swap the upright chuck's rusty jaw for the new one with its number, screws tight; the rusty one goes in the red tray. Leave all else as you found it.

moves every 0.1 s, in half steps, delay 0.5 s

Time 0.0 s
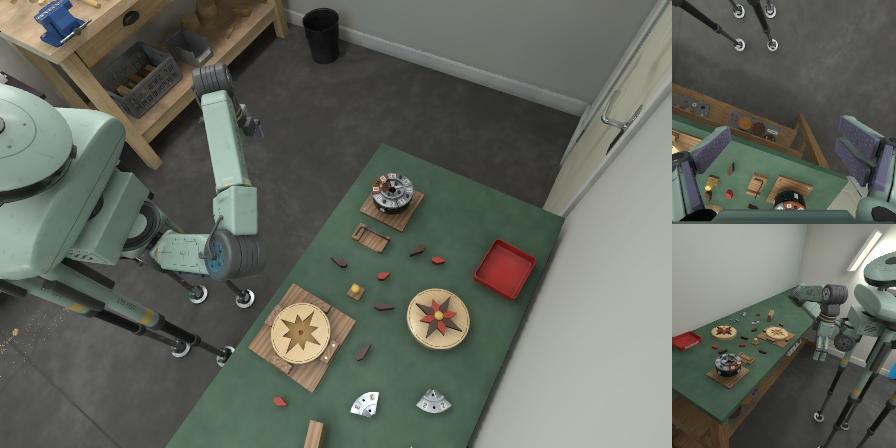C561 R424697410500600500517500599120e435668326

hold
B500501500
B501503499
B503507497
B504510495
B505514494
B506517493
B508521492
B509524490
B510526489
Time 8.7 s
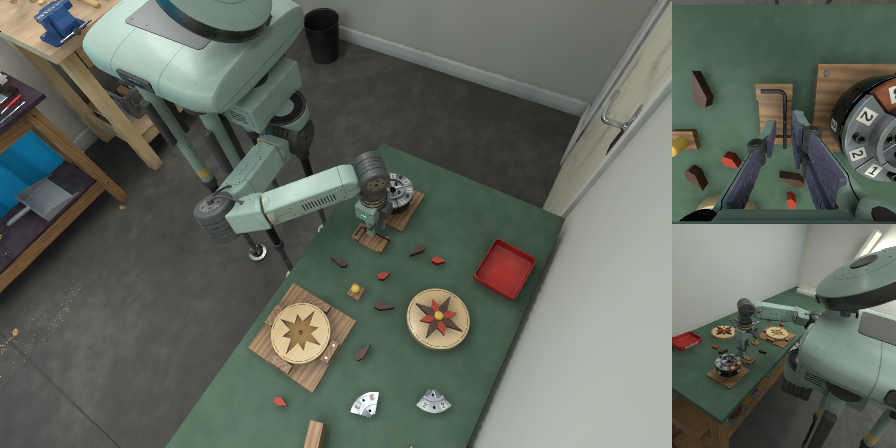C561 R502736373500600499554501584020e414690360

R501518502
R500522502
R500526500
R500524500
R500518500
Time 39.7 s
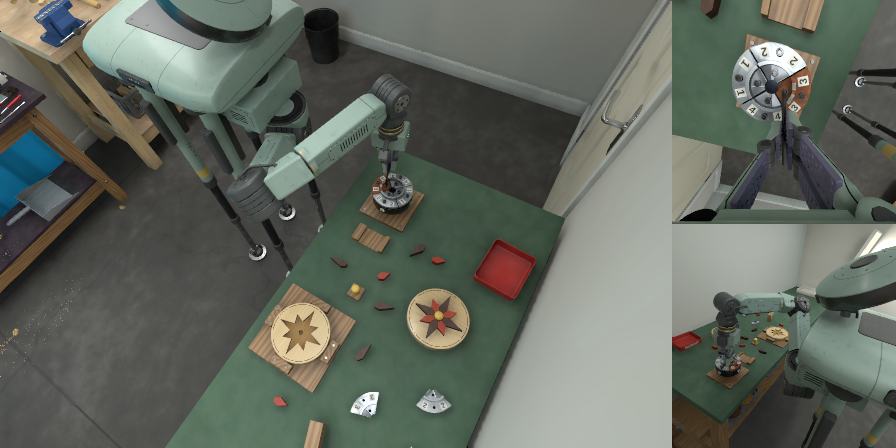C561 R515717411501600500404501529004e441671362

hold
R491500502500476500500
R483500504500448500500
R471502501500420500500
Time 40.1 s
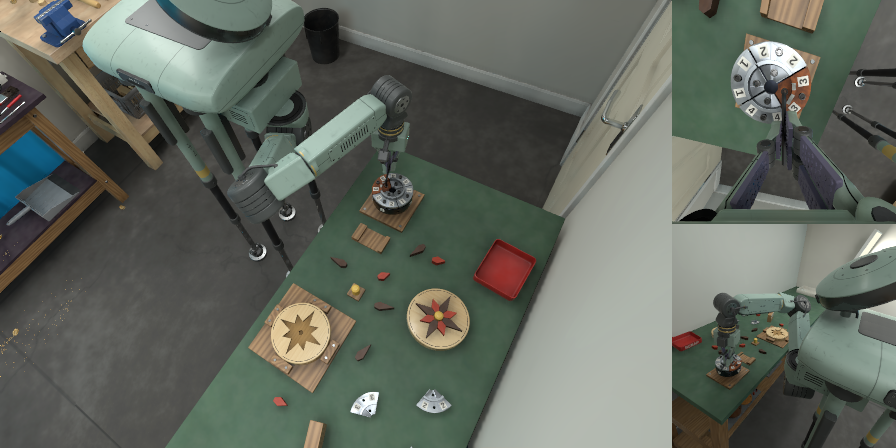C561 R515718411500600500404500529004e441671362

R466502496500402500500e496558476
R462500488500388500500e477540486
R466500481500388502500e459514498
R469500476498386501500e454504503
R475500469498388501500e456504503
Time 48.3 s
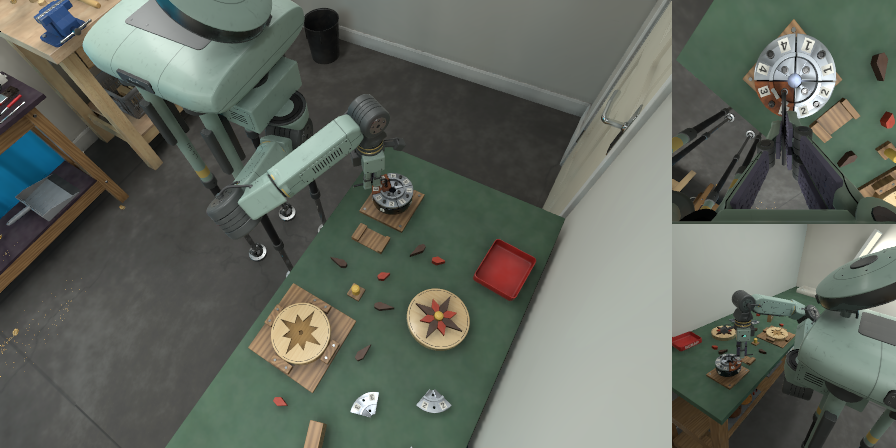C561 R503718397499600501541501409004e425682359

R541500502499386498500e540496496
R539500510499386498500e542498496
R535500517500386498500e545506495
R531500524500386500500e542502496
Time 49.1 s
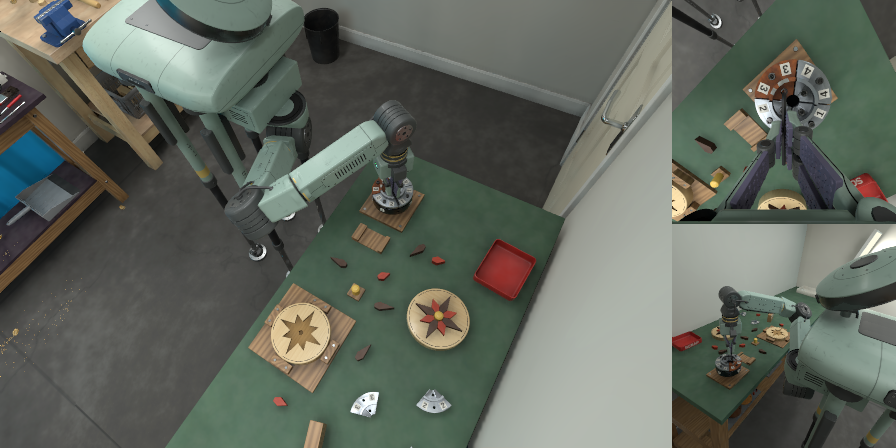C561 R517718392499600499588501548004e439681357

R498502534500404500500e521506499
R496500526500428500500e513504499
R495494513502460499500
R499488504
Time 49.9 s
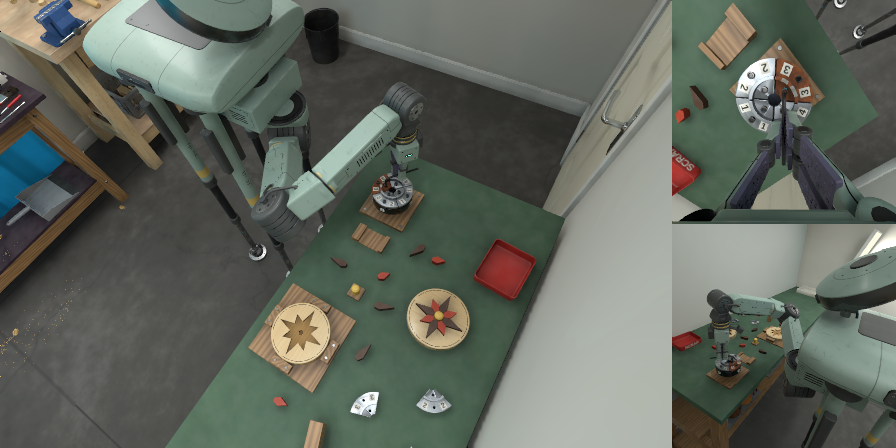C561 R522718405501600499463501593004e451684356

R500500473500580500500e461460515
R496500466500604500500e455464514
R488500464500614500500
R478500464500620498500
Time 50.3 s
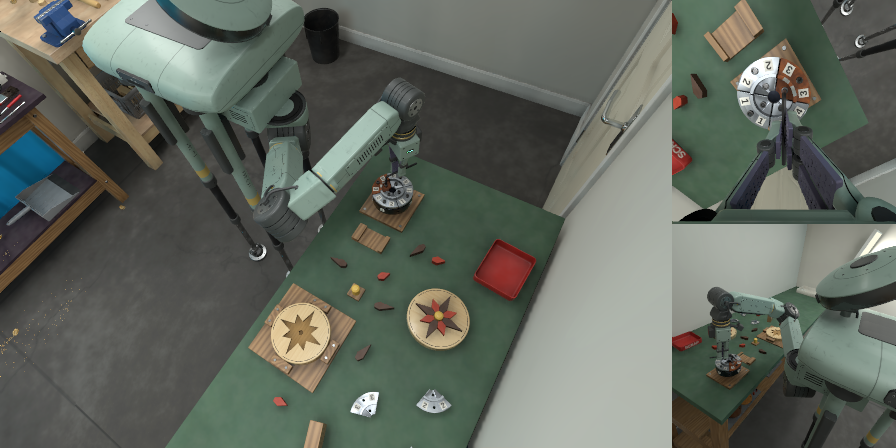C561 R522715405500600500463500593004e451683357

R471500468500620500500e445478515
R465498477500620500500e450490512
R461500484500618500500e452498509
R457500491500620500500e453502507
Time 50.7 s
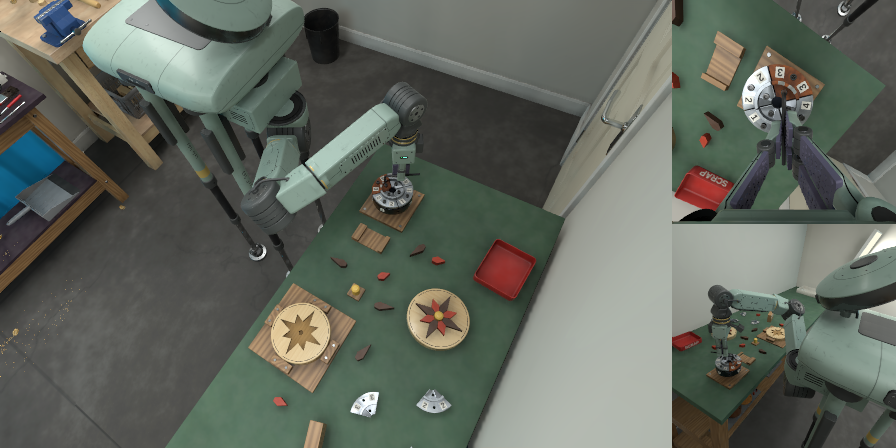C561 R521715400500600499523501597004e443675359

R455500499500618500500e457502508
R457500508501618502500e459502508
R459500515501618502500e463504507
R462500521500616500500e469504509
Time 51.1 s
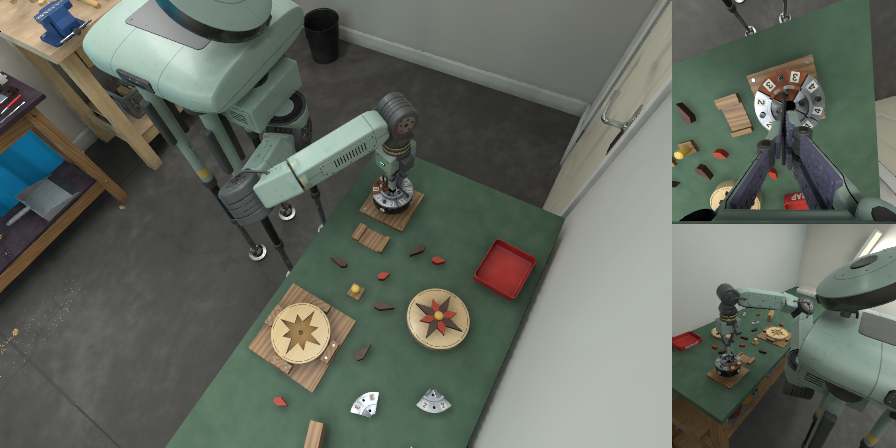C561 R515715394500600500589500546004e431672362

R466500531500616500500e476506504
R475500535500614500500e487502503
R482500539502616500500e496500501
R488500540502614500500e504500499
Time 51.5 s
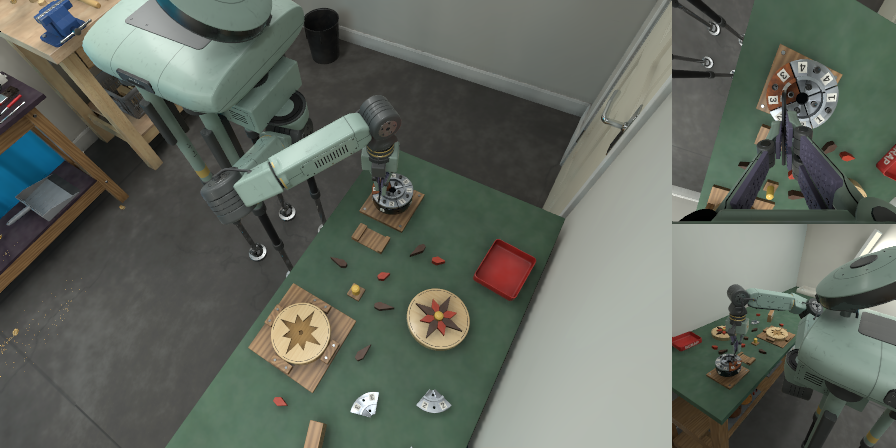C561 R506715394499600500593501464004e423673364

R494500540502612500500e516502494
R502500540500612500500e521490497
R511500538500612500500e527482500
R518500535500614500500e533484498
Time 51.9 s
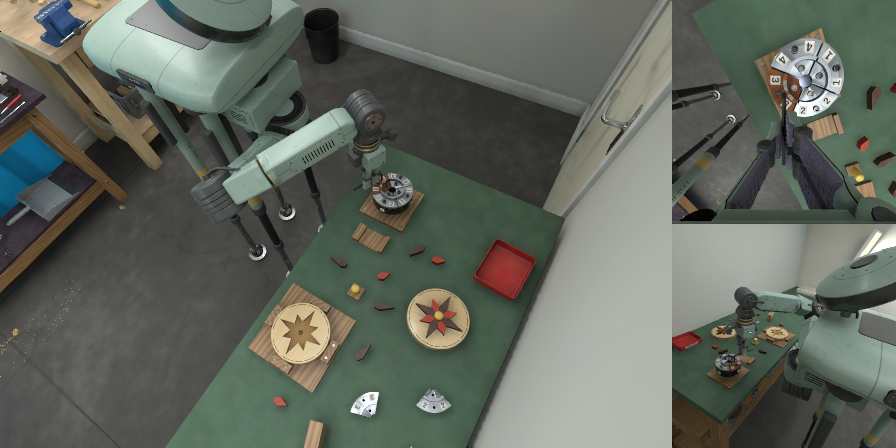C561 R500715400500600500536500407004e419673365

R526500529502614499500e541492494
R532500522502618499500e550502488
R531502516500606500500e549508485
R526506511500590500500e542510488
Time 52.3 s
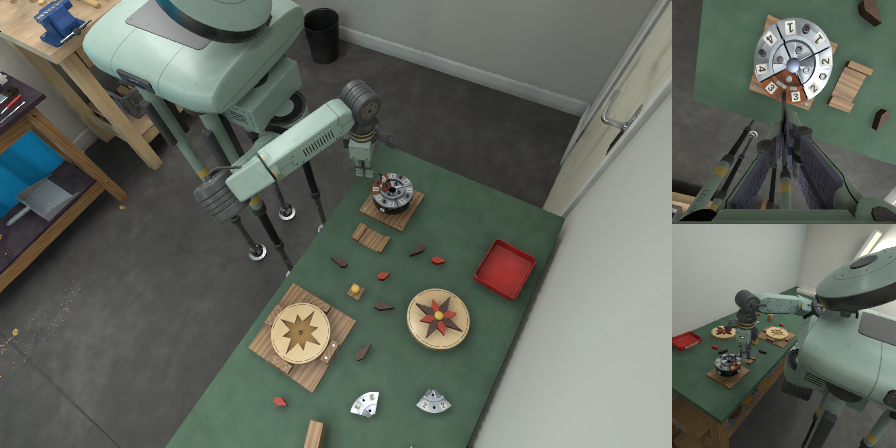C561 R499715409500600500457500410004e423671365

R517510504500560500500e522502495
R508510502500528498500e504500499
R500508500e498500501
Re498504500
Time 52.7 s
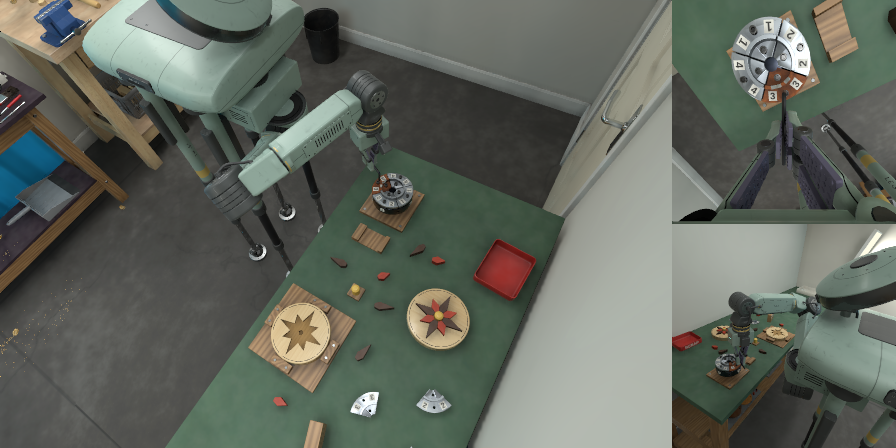C561 R504715414501600500405501469004e433671363

R500502500500500500500
hold
hold
hold
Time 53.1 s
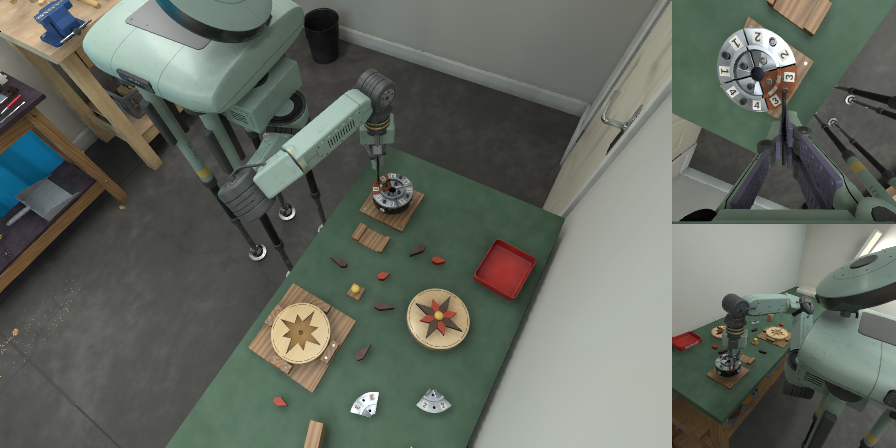C561 R507717415501600500400501505004e435671362

R500504500
R500506500
R500506500
R500504500
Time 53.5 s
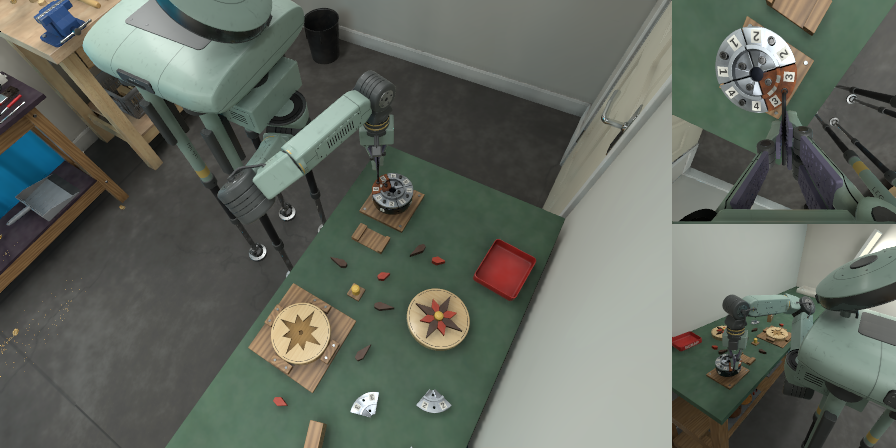C561 R507717415501600500400501505004e435671362

R500504500
R500504500
hold
hold
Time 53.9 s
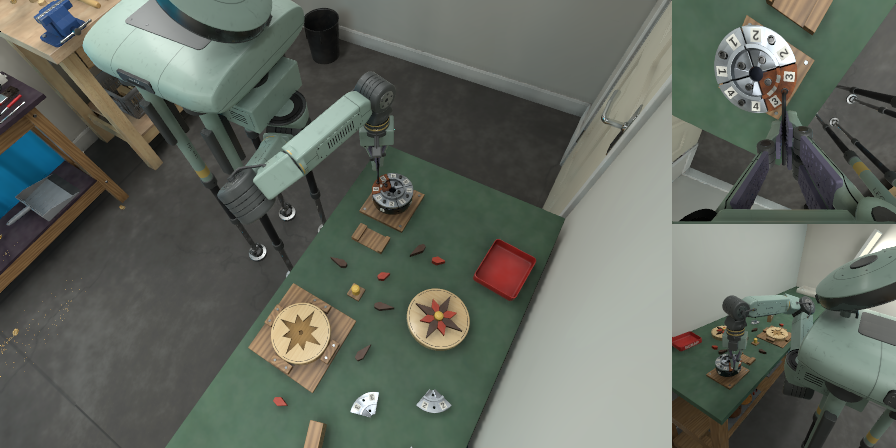C561 R507718415501600500400501505004e435672362

R500500500
R498500500500494500500
R494500500500484500500
R488500499500466500500
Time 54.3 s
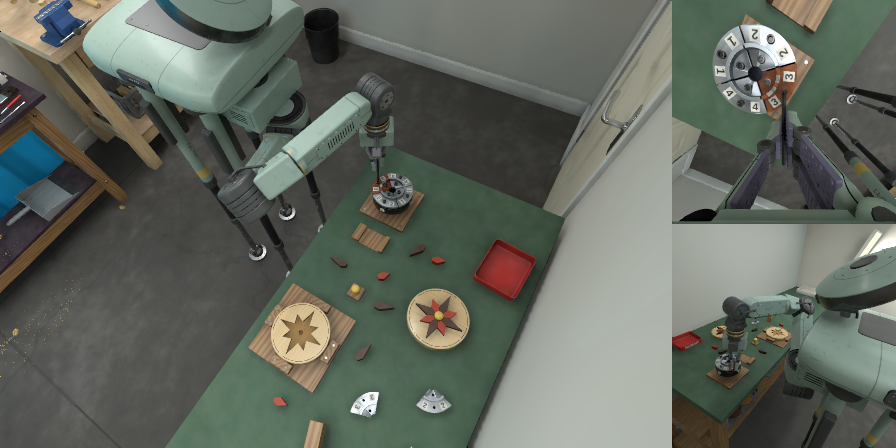C561 R507719415501600500400501505004e435672362

R480502497500444500500
R473502493500418502500
R467500485500396502500e490550481
R467500475501386502500e457522498
R470500470500384500500e440502510
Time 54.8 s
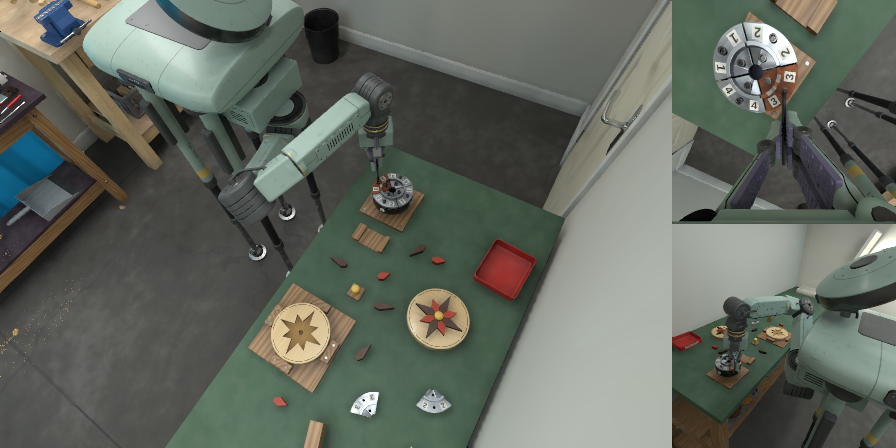C561 R506719415501600500400501493004e435674360

R478502466498384500500e443494515
R487500462498384501500e456494512
R496500460498384501500e464488514
R504500460498386501500e475488510
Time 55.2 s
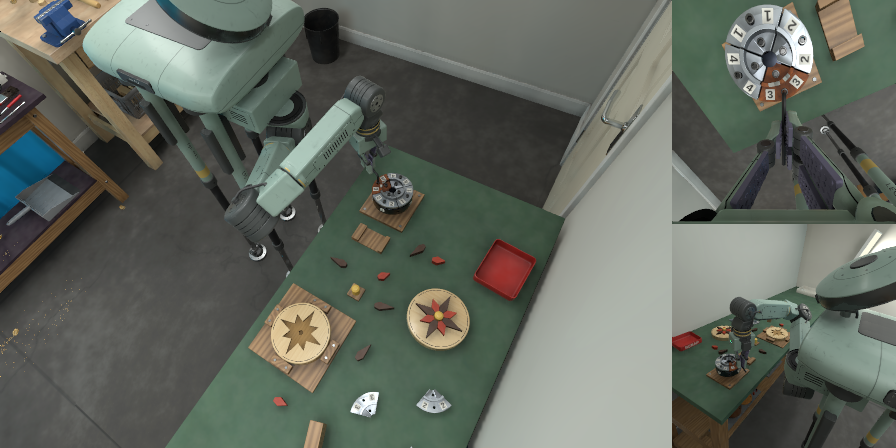C561 R500719413500600501427501431004e432684357

R512500460498384500500e488494505
R519500464500384500500e500496502
R526500469499386498500e514504495
R531500475499386498500e525508490
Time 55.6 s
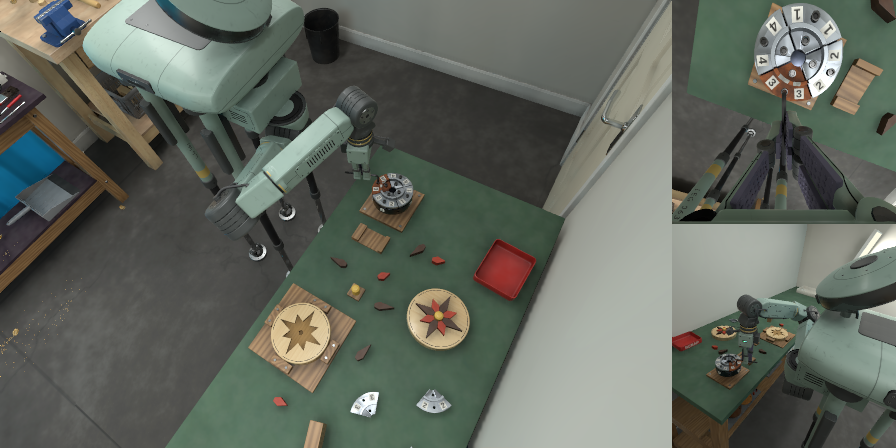C561 R496719405499600501502501400004e422683360

R537500483499382498500e531500491
R542500490500384500500e536490495
R542500498500382498500e543500492
R542500506500384498500e541496494
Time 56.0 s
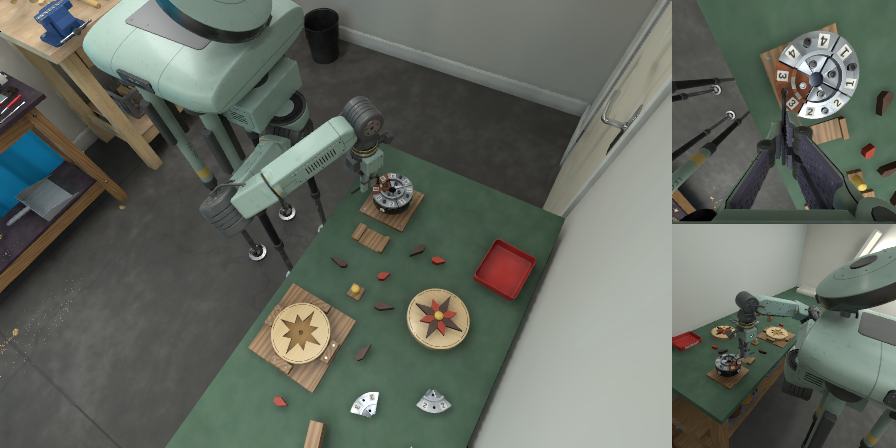C561 R500719397499600501575502434004e422682360

R537500516500384498500e545502493
R533500523499384498500e545500495
R528500530500384498500e540498498
R522500534502384499500e540504496
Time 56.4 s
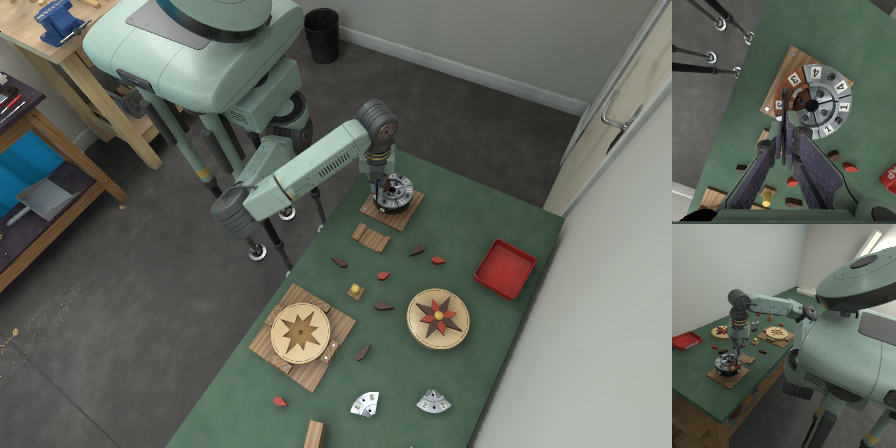C561 R508719395498600500599502511004e430682358

R516500537502386500500e536504497
R507500539502390500500e532508496
R500500535500404500500e531518493
R496500526502428499500e527528492
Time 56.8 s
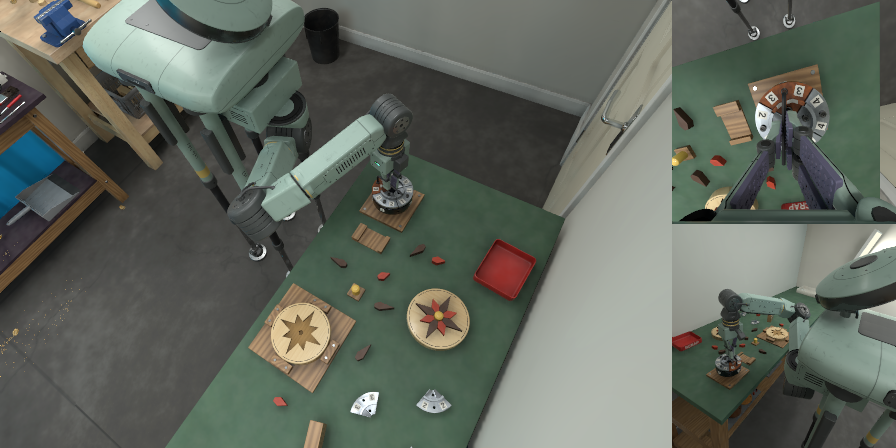C561 R515719399499600499558502582004e440681357

R497496514502462500500
R500492502502492500500
R502492490500530500500
R503494478500562500500
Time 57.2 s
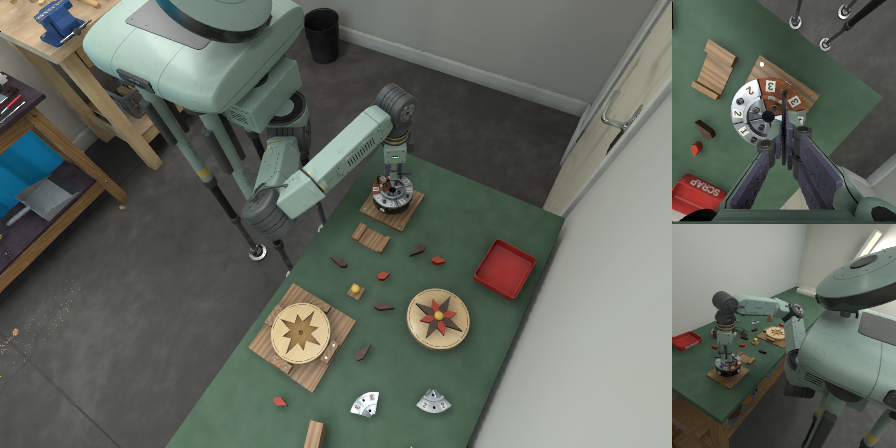C561 R517719407500600499484501599004e447683356

R500498467500592500500
R495500462500608500500
R485500459500618498500
R478498464498622500500
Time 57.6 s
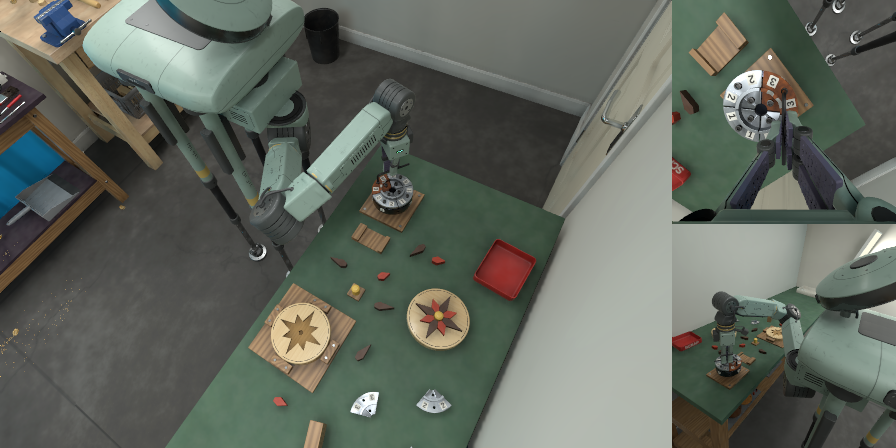C561 R517717408500600500475500597004e448684356

R470498470500618500500e446480517
R465500475500622500500e449492514
R461502484500622500500e448498512
R458500494500620500500e454500511
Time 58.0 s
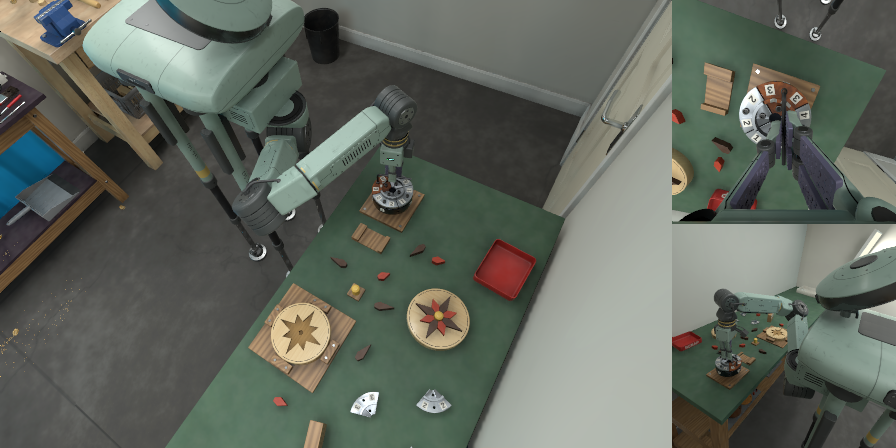C561 R516717400500600500548500588004e438676360

R456498503500620500500e459510506
R458500512500622500500e464510505
R464500520501618502500e471504507
R471500526501616502500e481506503
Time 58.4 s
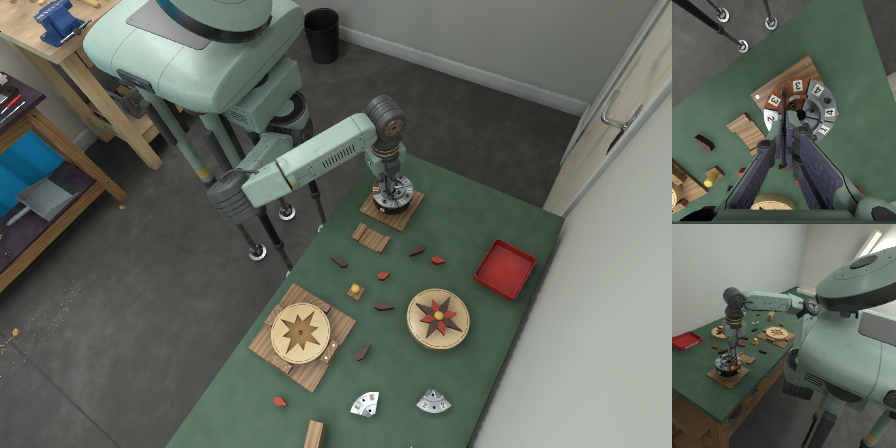C561 R509717395500600500598500521004e426672363

R475500533500618500500e486500505
R483500537500616500500e495498503
R490500539500616500500e507498498
R499500539502610500500e518500492
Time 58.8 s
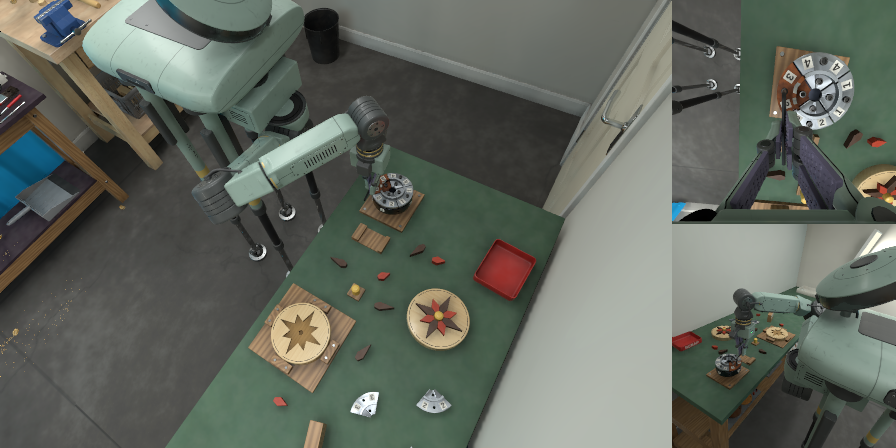C561 R501717397500600500580500441004e418674365

R507500539502612500500e527496492
R513500538500614500500e533492492
R522500534500616500500e539488493
R530500528500616500500e543486494
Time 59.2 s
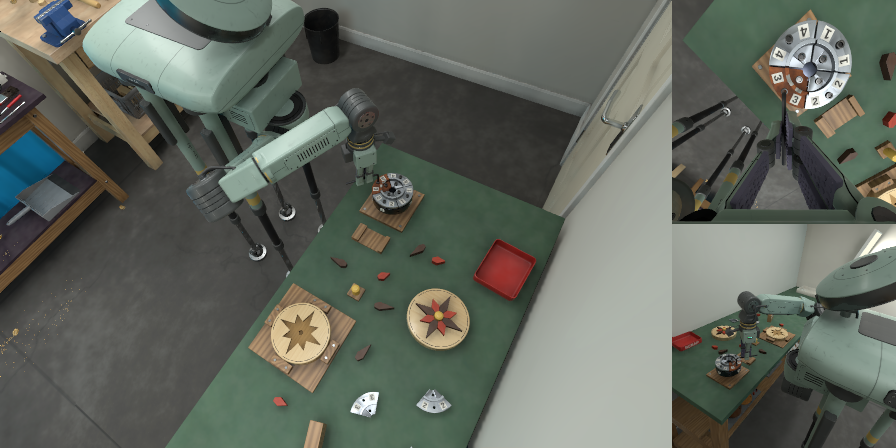C561 R497717404500600500510500400004e417674365

R533500523500618498500e547490493
R538500514500618498500e555506485
R537500507500610500500e553510484
R533500500500592500500e539504493
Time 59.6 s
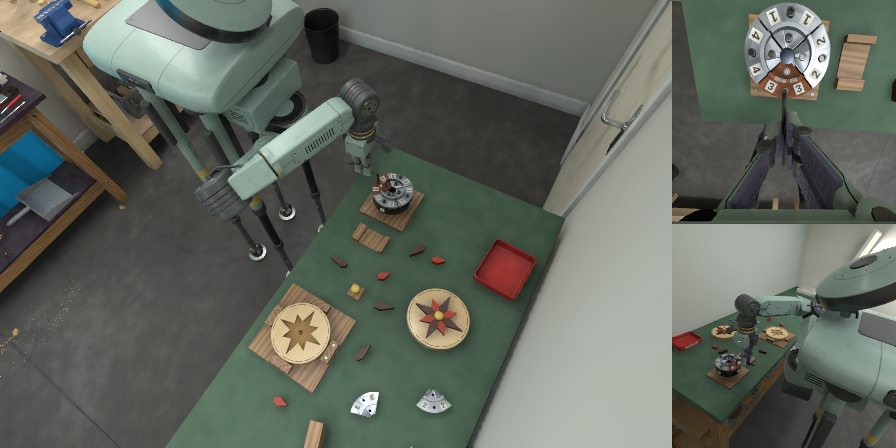C561 R499717412500600500436500424004e424672364

R523500498500564498500e524506496
R511500499500530498500e512508495
R502504500
hold
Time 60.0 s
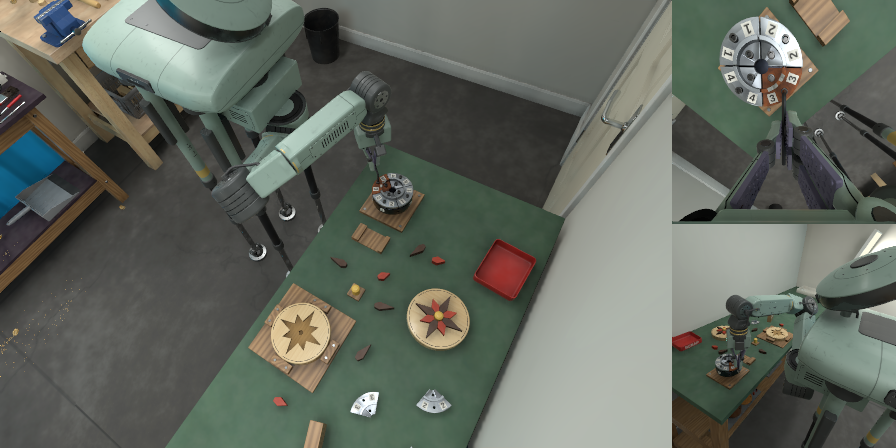C561 R507717415500600500400500496004e435672362

R498504500500500500500
R500506498
R500506500
hold
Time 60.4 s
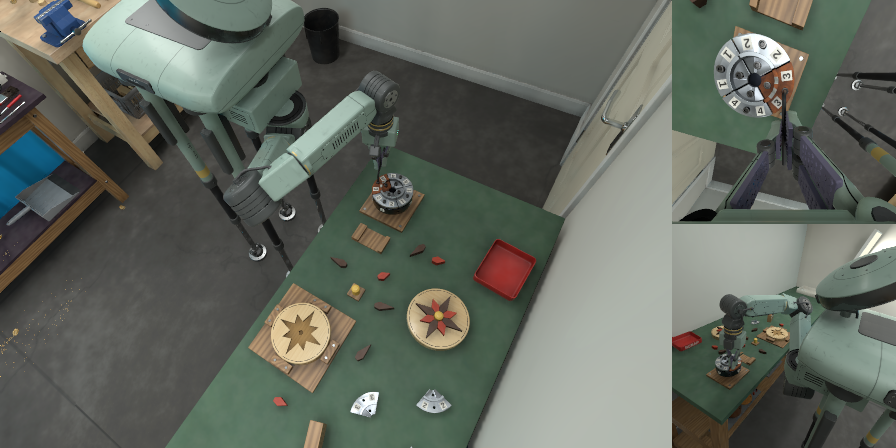C561 R510717415501600500403501525004e438672361

hold
R491500502500476500500
R481500501500448500500
R471500501500418500500
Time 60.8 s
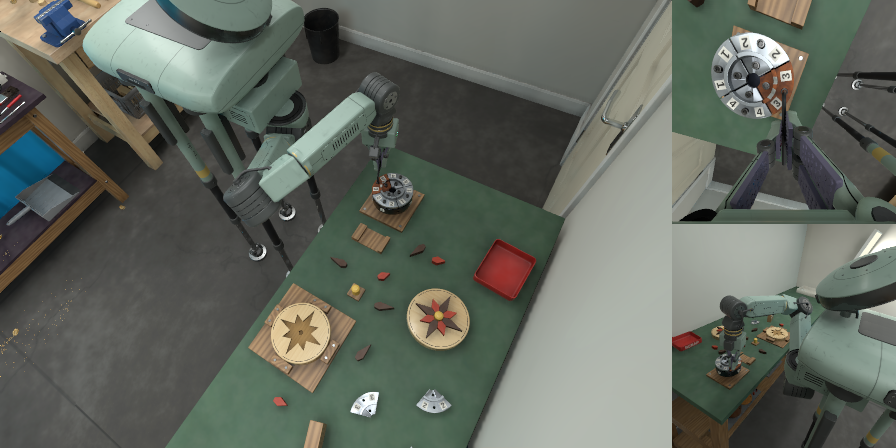C561 R509718415501600500403500525004e438673361

R464500495500400500500e492550482
R464500487500392502500e468524494
R466500479500388502500e454510501
R470500472500386502500e446498509
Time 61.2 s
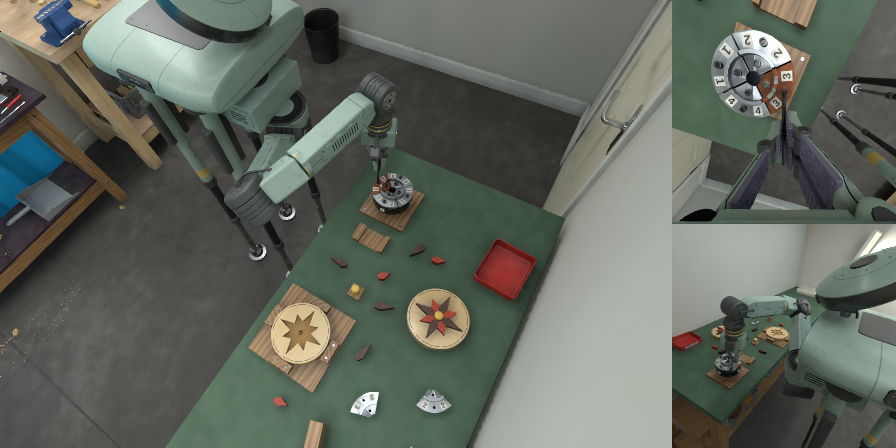C561 R508719415501600500400501507004e439676359

R477500467500390502500e443488515
R484500463498388501500e449486516
R491500461498386500500e460494513
R500500459498386500500e473500508
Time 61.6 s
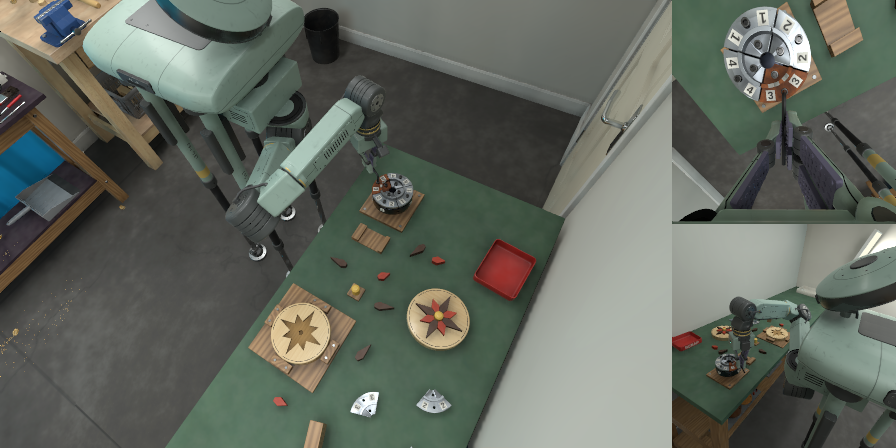C561 R500718413501600501423501436004e433684357

R508500461498386500500e484500504
R516500463498386500500e495494503
R523500467498388500500e507498498
R528500472499388498500e514500495
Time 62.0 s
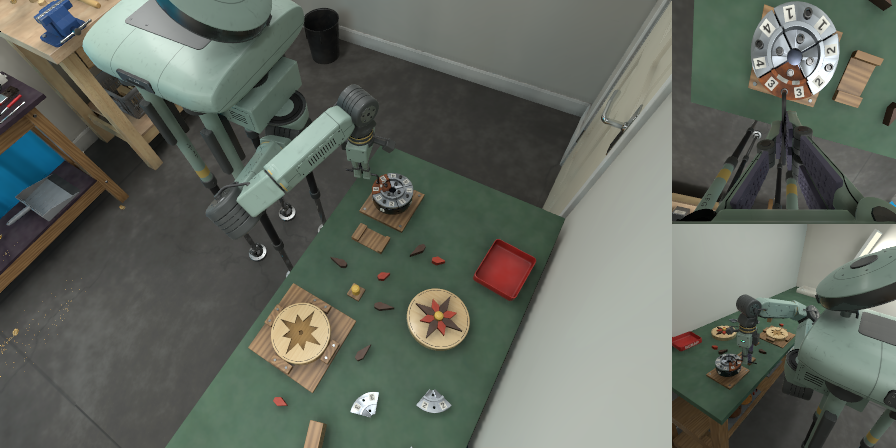C561 R496718406499600501492501400004e423683359

R534500478499386498500e519490499
R537500484499386498500e531496493
R539500493499390498500e542504490
R539500501499388498500e546504491
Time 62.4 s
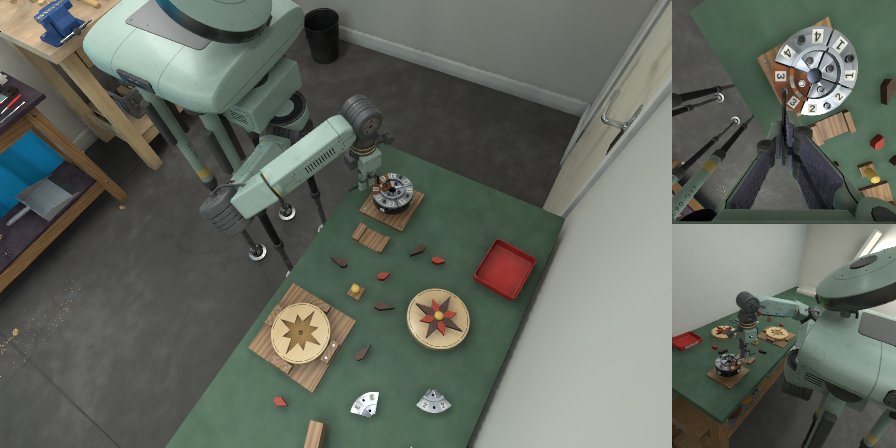C561 R499718398498600501567502426004e422683360

R539500508500386498500e546506491
R537500516500386500500e542494496
R533500523500386500500e544496497
R527500532499386498500e540496498
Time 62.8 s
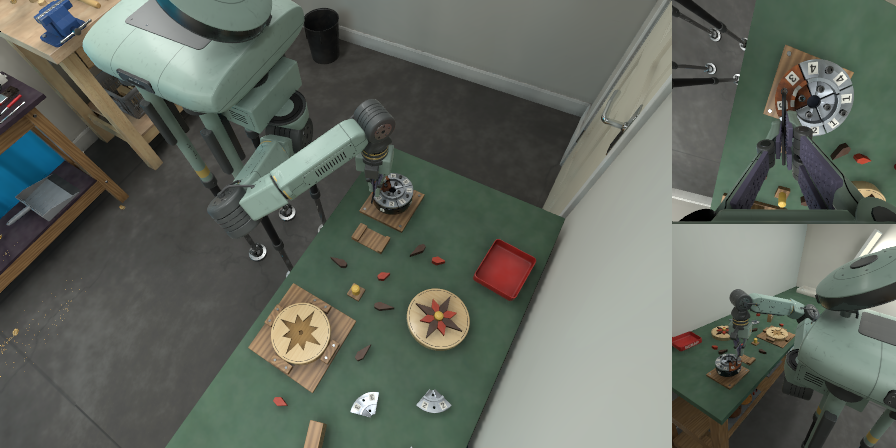C561 R507718395499600500600501497004e428682358

R520500534500386498500e540506496
R514500536502388499500e533504498
R507502539502390500500e539520493
R500500533500408498500e537528493
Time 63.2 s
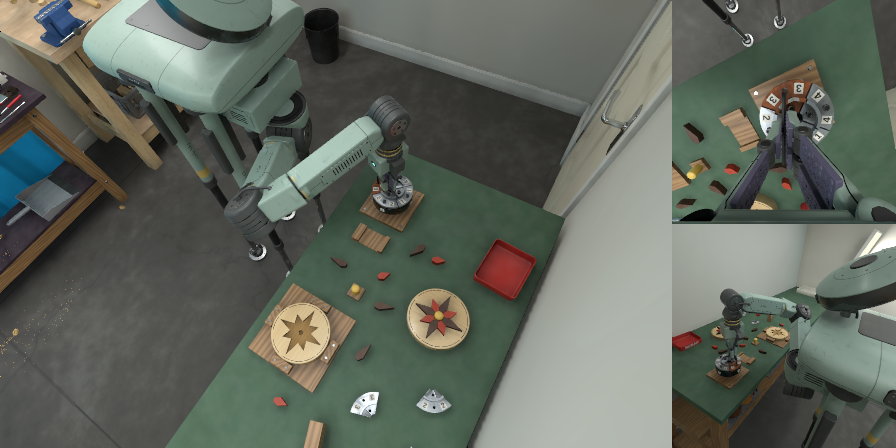C561 R514718398499600499571502570004e438681357

R496500526500430498500e529532491
R497496514502460499500
R500492502502490500500
R503492488502530500500
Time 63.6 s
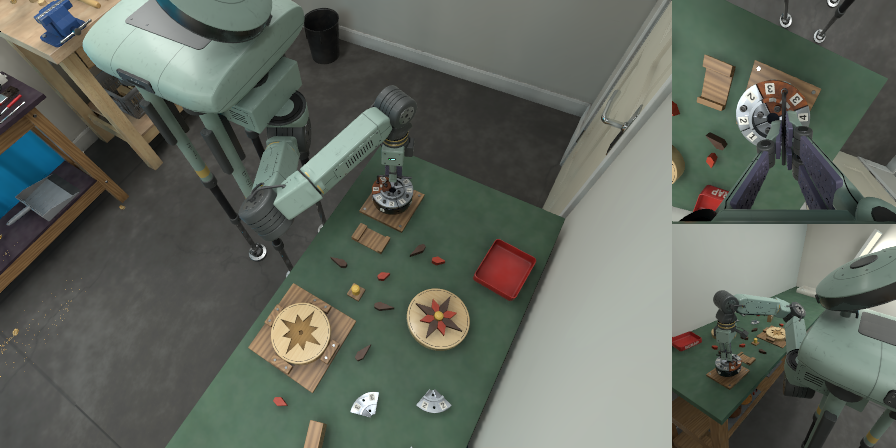C561 R517718405500600499499501600004e446683356

R503494478500562500500
R500498467500590500500e454454517
R495498462500610500500
R487500460500620500500e443458521
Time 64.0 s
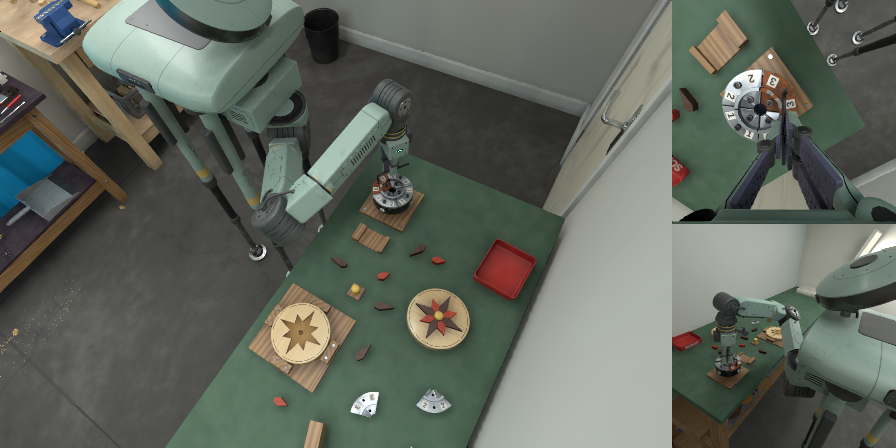C561 R517718408501600500467500594004e450687355

R479500462500622500500
R471500468500620500500e439470522
R465498477500618500500e444482519
R459500484500622500500e450498512
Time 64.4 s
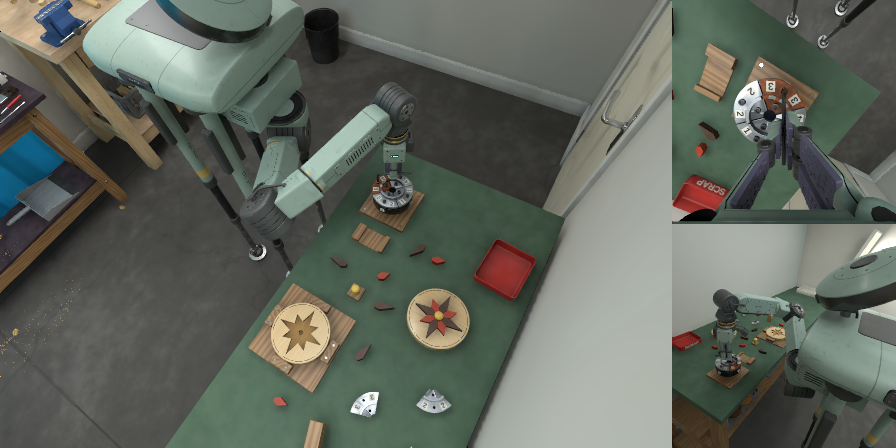C561 R517717402500600499525501597004e442679358

R458500494500622500500e454504509
R458500504500622500500e459506508
R460500511500618500500e463504509
R463500517502618500500e469504509
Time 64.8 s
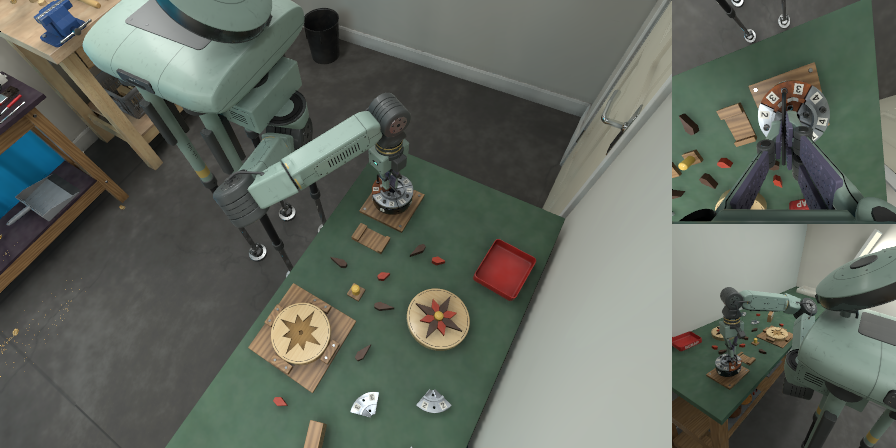C561 R511717396500600499590501544004e429673362

R467500527502618500500e478504507
R473500532502616500500e486500507
R483500537502616500500e497498503
R491500537502616500500e509498498
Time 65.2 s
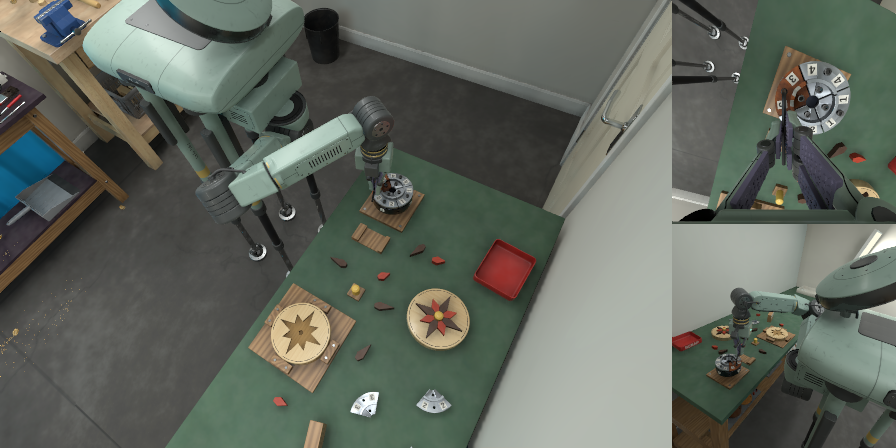C561 R503717396500600499591500459004e420674364

R499500539500612500500e520498495
R507500539500612500500e529494493
R513500538502612500500e537492493
R520500534502614500500e541490492
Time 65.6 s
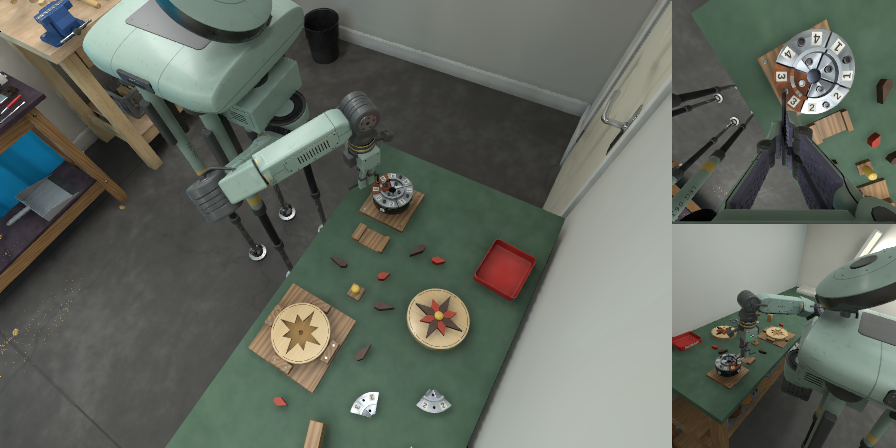C561 R497717402500600500531500405004e416674366

R528502530500616500500e545490493
R535500523500616500500e552494490
R539500516500620498500e557502487
R537500507500610498500e548504489
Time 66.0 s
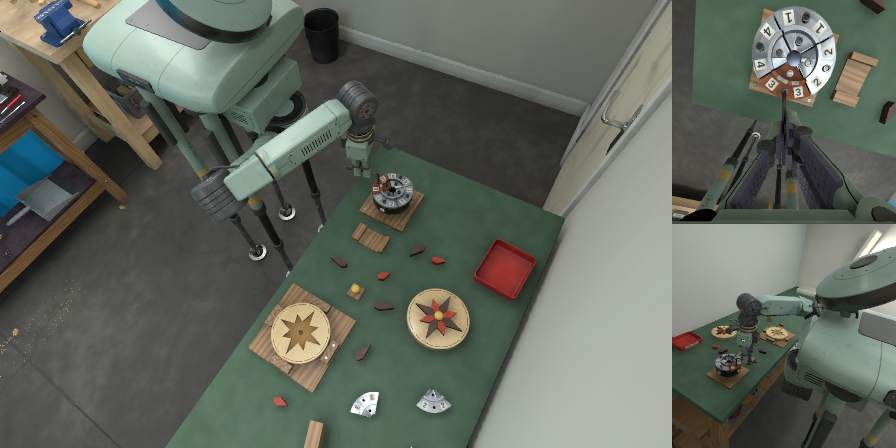C561 R498717410500600500453500412004e422672364

R531500501500590498500e532498498
R521500499500562500500e513486507
R511500499500532500500
R502502499
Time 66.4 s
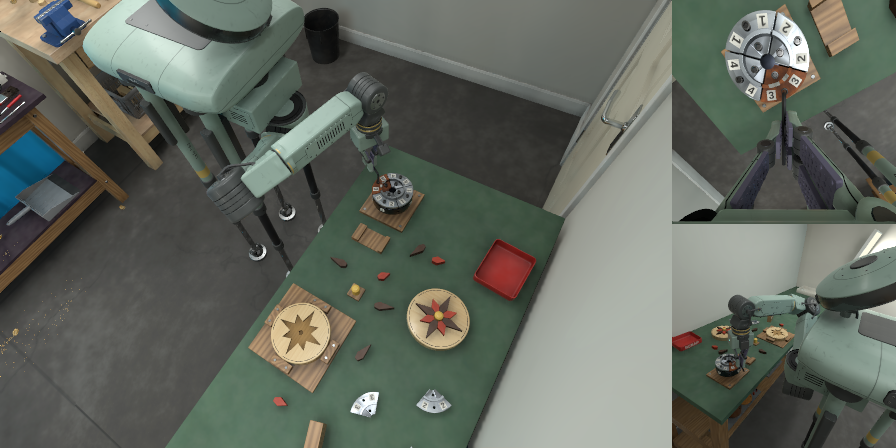C561 R505717415500600500403500476004e432671363

R500504500
R500506500
R500506500
hold
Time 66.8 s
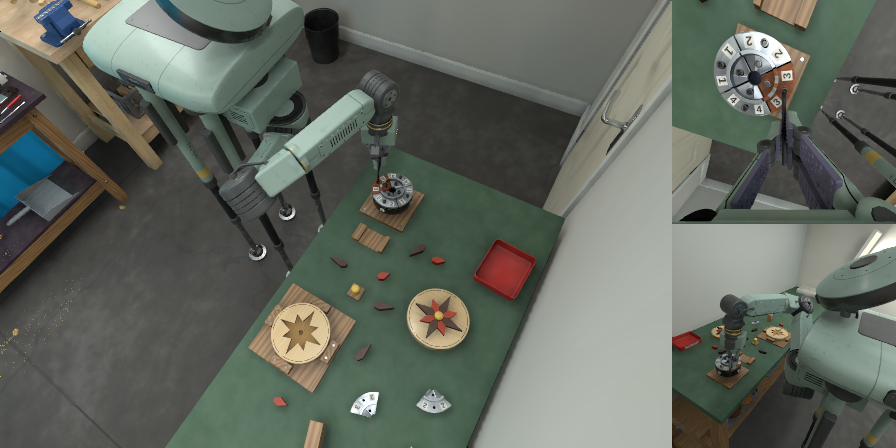C561 R509717415500600500403500523004e437669363

hold
R500500500
hold
hold
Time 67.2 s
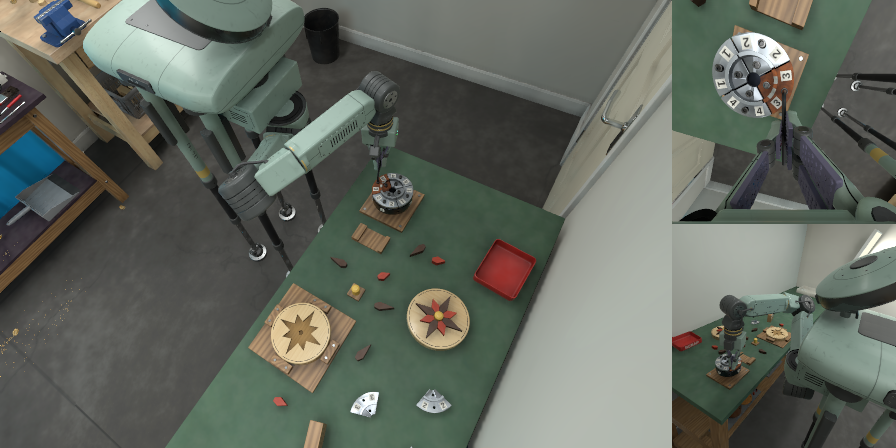C561 R509718415500600500403500523004e436669363

R491500502500474500500
R481500503500444500500
R469502500500412500500e513572464
R463500493502392500500e509584463
R461500484502382500500e494572474
R467500477500384502500e476542488
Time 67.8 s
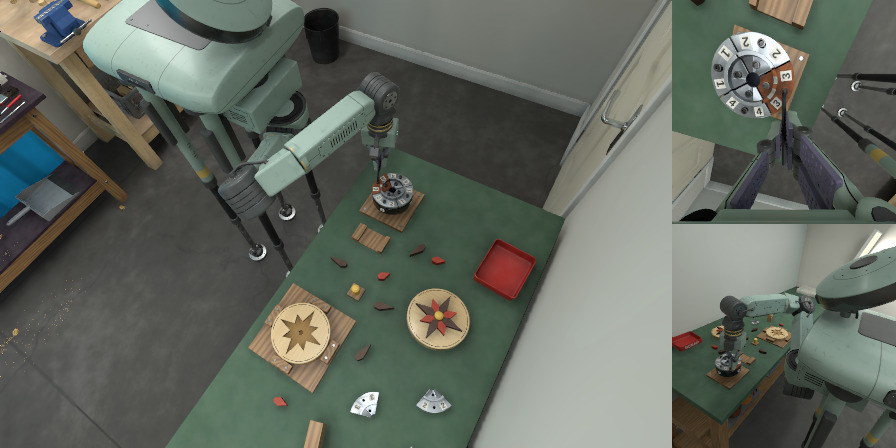C561 R509718415500600500402500517004e436671362

R472502470498384501500e475536492
R480500466498388501500e480538491
R485502461500388500500e476530498
R494500459500388500500e470512503
